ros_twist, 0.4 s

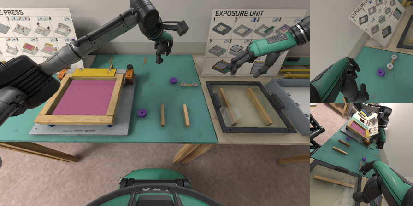R 481 -338 158, 0 0 -100, 26 96 0, 63, tips 15 8 124, 24 86 126, 6 86 126, -10 40 66, -21 39 59. L 585 -41 145, 0 -1 -100, -86 51 -1, 24, tips 16 -20 106, 16 -74 108, 6 -43 74, -10 -40 66, -22 -39 59. Base. Head 0 46. Camera 144 -1 441, 57 0 -82, 0 -100 0

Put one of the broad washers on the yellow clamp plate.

right_twist: {linear: {x: 0.000, y: 0.000, z: 0.000}, angular: {x: 0.00, y: 0.00, z: 0.00}}
right_gripper: {position: 0.063}
right_thumb: {thumb_x: 0.000, thumb_y: 0.000, thumb_z: 0.000}
right_index: {index_x: 0.000, index_y: 0.000, index_z: 0.000}
right_middle: {middle_x: 0.000, middle_y: 0.000, middle_z: 0.000}
right_ring: {ring_x: 0.000, ring_y: 0.000, ring_z: 0.000}
right_little: {little_x: 0.000, little_y: 0.000, little_z: 0.000}
left_twist: {linear: {x: 0.000, y: 0.000, z: 0.000}, angular: {x: 0.00, y: 0.00, z: 0.00}}
left_gripper: {position: 0.024}
left_thumb: {thumb_x: 0.000, thumb_y: 0.000, thumb_z: 0.000}
left_index: {index_x: 0.000, index_y: 0.000, index_z: 0.000}
left_middle: {middle_x: 0.000, middle_y: 0.000, middle_z: 0.000}
left_ring: {ring_x: 0.000, ring_y: 0.000, ring_z: 0.000}
left_little: {little_x: 0.000, little_y: 0.000, little_z: 0.000}
cmd_vel: {linear: {x: -0.026, y: -0.175}, angular: {z: 0.000}}
head: {pan: 0.00, tilt: 0.00}
